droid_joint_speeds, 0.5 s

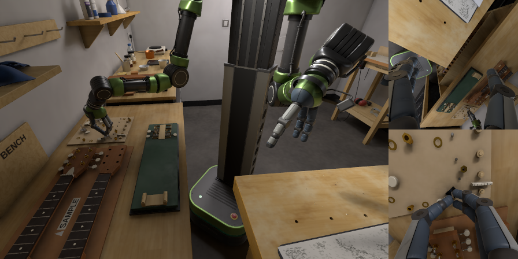R joints 20 11 89 -25 -72 -143, 524 -433 47, -9 1 -100, -55 83 6, 0, tips 0 -8 145, 12 7 147, -12 5 146. L joints 32 -4 141 40 -92 149, 441 323 274, 27 -9 -96, 91 -31 29, 126, tips 0 75 145, 12 -74 147, -12 -74 147. Torso joints 756. Base. Camera 880 360 557, -67 -49 -56, -58 81 -2

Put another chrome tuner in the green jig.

[-0.02, -0.01, 0.37, 0.01, -0.36, -0.10, 1.00, 0.000, 0.000, 0.000, 0.000, 0.000, 0.000, 0.000, 0.000, 0.000, 0.00, 0.00, 0.00, 0.00, 0.00, 0.00, 0.00, 0.000, 0.000, 0.000, 0.000, 0.000, 0.000, 0.000, 0.000, 0.000, 0.000, 0.000, 0.000, 0.000]
